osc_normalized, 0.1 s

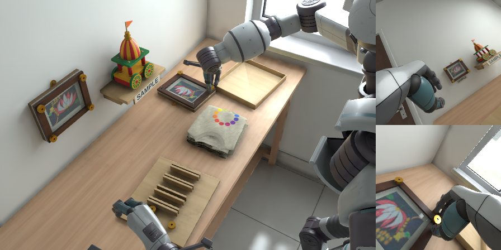R 731 -357 55, 0 -1 -100, 18 -98 1, 36, tips 21 29 153, 34 86 154, 9 87 155. L 534 472 248, 75 -16 -64, -63 13 -77, 24, tips 21 -35 153, 30 -80 155, 6 -80 155. Base. Camera 115 820 1112, 38 -60 -71, -85 -53 -1

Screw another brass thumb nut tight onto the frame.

[-0.004, 0.001, 0.000, 0.002, 0.004, 0.308, 0.39, 0.000, 0.000, 0.000, 0.000, 0.000, 0.000, 0.000, 0.000, 0.000, 0.000, 0.000, 0.000, 0.000, 0.000, 0.000, 0.59, 0.000, 0.000, 0.000, 0.000, 0.000, 0.000, 0.000, 0.000, 0.000, 0.000, 0.000, 0.000]
